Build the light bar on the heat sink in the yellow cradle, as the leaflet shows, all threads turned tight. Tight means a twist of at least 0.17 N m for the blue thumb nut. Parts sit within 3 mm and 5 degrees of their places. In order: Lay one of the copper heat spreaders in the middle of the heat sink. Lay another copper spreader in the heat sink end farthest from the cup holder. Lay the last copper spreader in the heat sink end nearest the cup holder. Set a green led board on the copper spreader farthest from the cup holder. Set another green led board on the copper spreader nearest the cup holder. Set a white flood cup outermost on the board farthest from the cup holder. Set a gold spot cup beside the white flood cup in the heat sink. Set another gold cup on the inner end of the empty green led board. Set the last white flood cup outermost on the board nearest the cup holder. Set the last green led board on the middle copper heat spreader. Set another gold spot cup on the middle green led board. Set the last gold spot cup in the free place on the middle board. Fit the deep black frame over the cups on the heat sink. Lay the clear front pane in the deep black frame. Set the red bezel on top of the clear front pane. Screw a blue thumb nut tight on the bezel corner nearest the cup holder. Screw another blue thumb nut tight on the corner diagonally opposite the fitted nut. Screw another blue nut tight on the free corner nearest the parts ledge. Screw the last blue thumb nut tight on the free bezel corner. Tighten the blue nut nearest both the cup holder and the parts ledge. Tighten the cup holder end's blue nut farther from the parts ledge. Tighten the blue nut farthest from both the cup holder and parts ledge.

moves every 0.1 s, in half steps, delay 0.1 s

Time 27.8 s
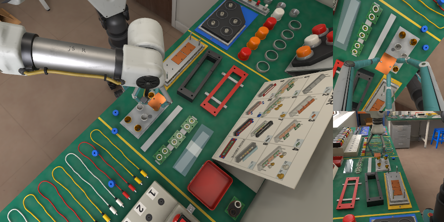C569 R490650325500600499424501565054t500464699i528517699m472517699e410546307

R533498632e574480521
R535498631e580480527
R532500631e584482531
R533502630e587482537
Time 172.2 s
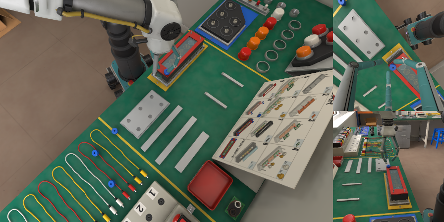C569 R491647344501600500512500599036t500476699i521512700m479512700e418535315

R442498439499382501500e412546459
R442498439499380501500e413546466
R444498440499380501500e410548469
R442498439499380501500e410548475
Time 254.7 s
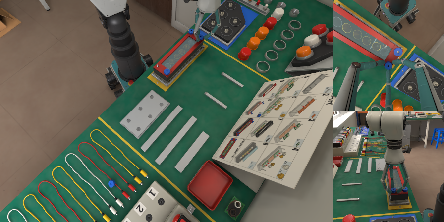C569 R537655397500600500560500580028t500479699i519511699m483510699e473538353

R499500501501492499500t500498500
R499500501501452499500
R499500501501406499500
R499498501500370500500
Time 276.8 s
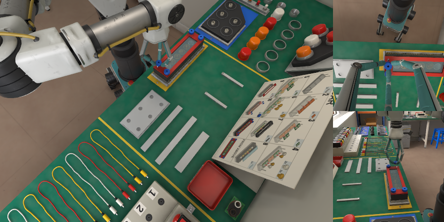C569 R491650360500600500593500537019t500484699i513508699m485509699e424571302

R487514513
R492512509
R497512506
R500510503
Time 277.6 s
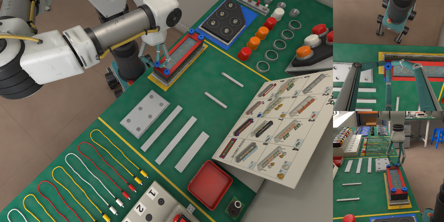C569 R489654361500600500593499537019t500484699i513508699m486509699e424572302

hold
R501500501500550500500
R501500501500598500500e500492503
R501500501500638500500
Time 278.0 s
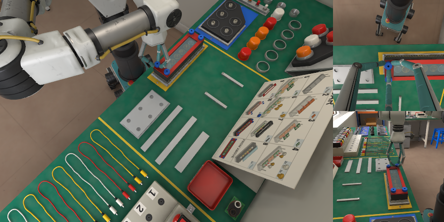C569 R489654361500600500600500505019t500484699i514507699m486510699e424572302

R501498501500648500500
R501498501500652500500m508491497e496484501
R501498501500652500500
R501498501500652500500e499480504
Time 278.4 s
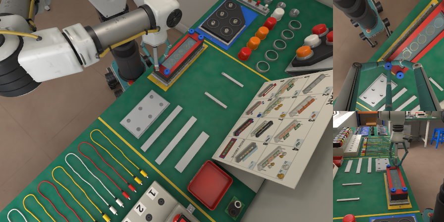C569 R490654361500600500576500435019t500484699i514507699m486509699e424569303

R500500503500654500500
R500498503500654500500e496482501
R500498503500654500500i489497496
R500498503500652500500e493478502
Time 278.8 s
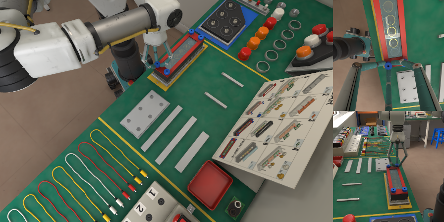C569 R490654361500600500486500401019t500484699i513507699m486509699e425566304

R499498501501652499500
R499498501500652500500
R499500501500654500500e493474504
R500498503500654500500
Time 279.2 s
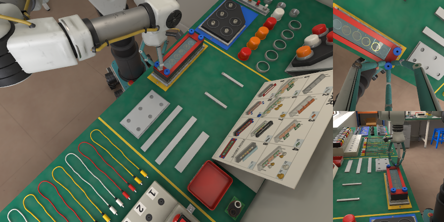C569 R489654361500600500421500439019t500484699i513507699m486509699e424562304

R500498503500654500500
R500498503500652500500
R500498503500652500500e500472508
R500498503500652500500
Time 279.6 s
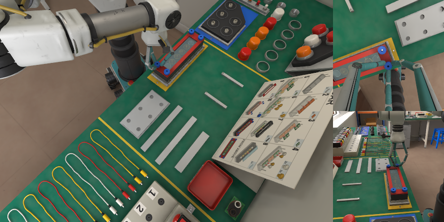C569 R489654361500600500406500534019t500484699i513508699m485509699e424558306

R500498503500652500500i491495497
R500498503500654500500
R501498504500654500500e502468513
R501498504500654500500t500507498i492496498m508492497
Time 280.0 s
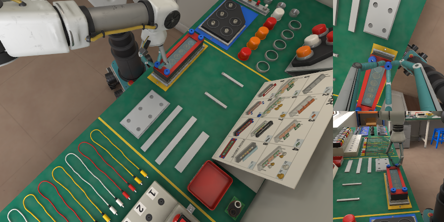C569 R489655361500600500457500590019t500484699i513507699m485509699e425552308

R501498504500652500500t500506498i494498498m507493497e502462516
R500498503500652500500i492497498
R501498501500644500500t500505498i494498498m506494497
R501498501500606500500t500502499i498499499m502498499
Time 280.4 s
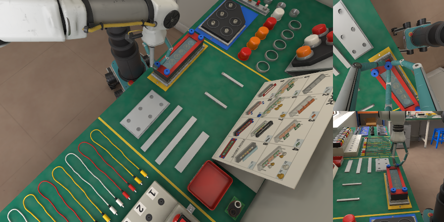C569 R489654361501600500542500591020t500484699i513508700m485509699e426546311

R501498501500560500500t500499500i501500500m499500500e500484508
Rt500498500m499500500
Rt500498500i501501500m498500500
R500498503500502500500t500497500i501501500m498501500
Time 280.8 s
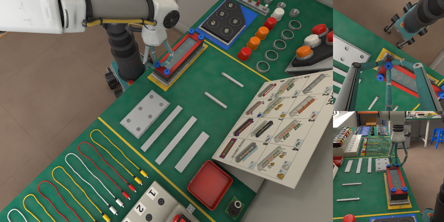C569 R489654361501600500564500577024t500482699i516508700m484510699e426543312

Rt500496500i503503500m496502500
Ri503502500m498501500
Ri503502500
R500500503500474500500
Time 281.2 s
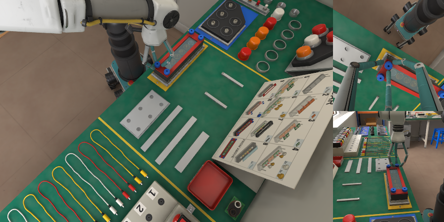C569 R489654361501600500564500577031t500478699i519511700m481511699e426543312

R500500503500426503500
R500500503500382503500
R503500503500358500500m499500500e495540482
R501500504500350500500
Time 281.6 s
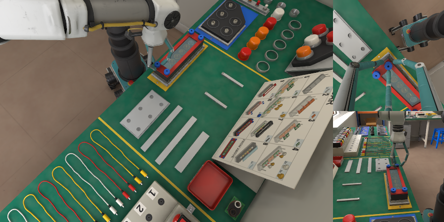C569 R489655361500600500515500599032t500478699i519511700m481511699e426548310

R500500503500348500500
R500500503500348500500
R500500503500348500500e493536485
R500498503500348500500
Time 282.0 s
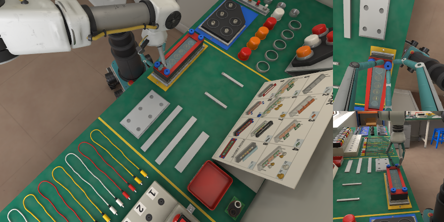C569 R489655361500600500434499575032t500478699i520511700m480511699e425555307

R500498503500348500500
R500498503500348500500e496530490
R501500501500348500500
R503498503499348499500
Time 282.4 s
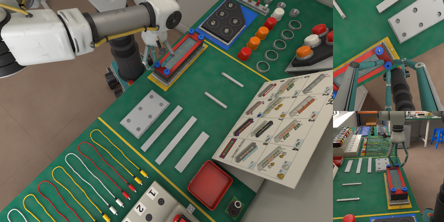C569 R489655361500600500401500485032t500478699i520511700m480511699e425559305

R501498504500348500500e497528492
R500498503500348500500
R500498503500348500500e491522492
R500498503500348500500
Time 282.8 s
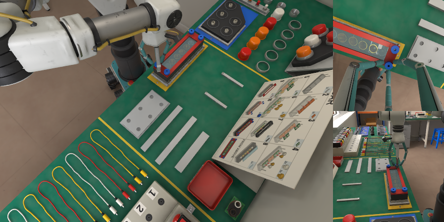C569 R489655361500600500440500420032t500478699i520511700m480511699e425564304

R500498503500348500500
R500500503500348500500e493524493
R501500501500348500500
R501498501500346500500
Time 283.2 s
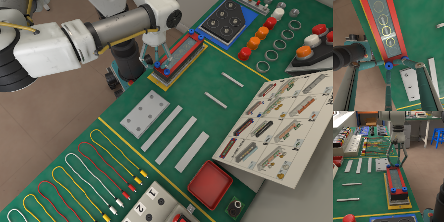C569 R489655361500600500534500406032t500478699i520511700m480511699e424567303

R501498504500346500500e494518494
R501498501500348500500
R500498503500348500500
R500498503500348500500t500504500i495497499m504498500
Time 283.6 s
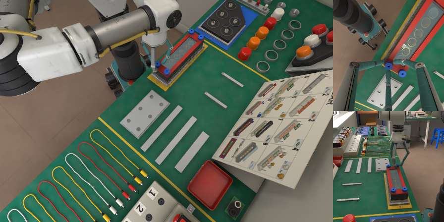C569 R489655361500600500590500457032t500478699i520511700m480511699e424570302

R500498503499348501500e496514496
R501498501499374501500i495497500m504498500
R501498504499420501500t500504500i496498500m504497500
R501500504i501500500m504497500
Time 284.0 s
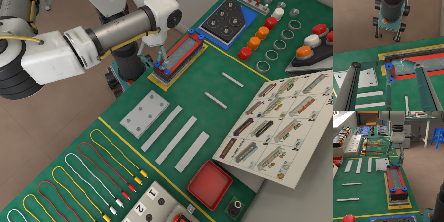C569 R489655361500600500596500530023t500482699i515509700m484509700e424572302

R500500503500490500500t500504501m501500500
Rt500501500i496497499m505499499
Rt500505498i490494497m510496496
R501498504500508500500t500503498i492496498m509496497
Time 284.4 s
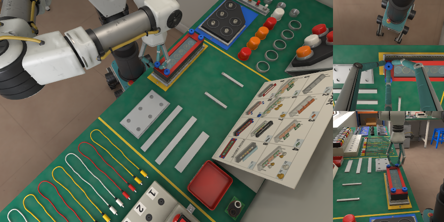C569 R489655361500600500594500534021t500484699i514508699m484509700e424573302

R500498503500550500500t500504498i492496498m509495497
R500498503500596500500
R500498503500632500500e494486500
R500498503500646500500i491498497
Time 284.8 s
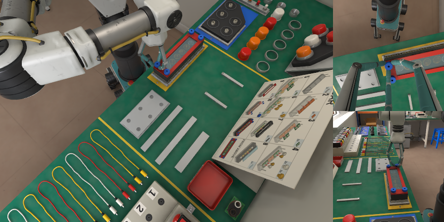C569 R489655361500600500600500492020t500485699i515507700m485509700e424572302

R500498503500652500500
R500498503500652500500m507494497e497486503
R500498503500652500500
R500498503499652501500
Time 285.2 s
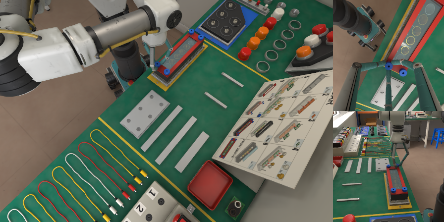C569 R489655361500600500557500418020t500484699i515507699m485509699e424569303

R500498503500652500500e499482504
R500498503500652500500i490499497m506494497
R499498501500652500500t500505499i488499497m507493497
R499498501500652500500i487498496m508493497e497480506
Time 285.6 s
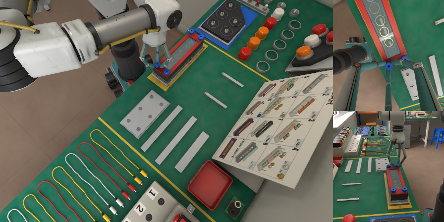C569 R489655361500600500473500404020t500484699i515507699m485508699e424566303

R499498501500652500500t500506498i486497496m509492497
R500498503499652501500t500507498m509493497
R499498504500652500500m509494497e499474507
R500498503500652500500
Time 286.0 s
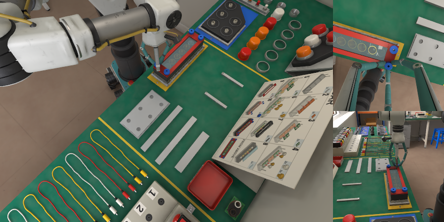C569 R489655361500600500405500470019t500484699i514507699m485507699e425562304

R500498503500652500500
R499498504500652500500t500506498i489499497m508495497e499476507
R500498503500652500500t500507498i488498497m509495497
R500498503500652500500t500506498i489499497
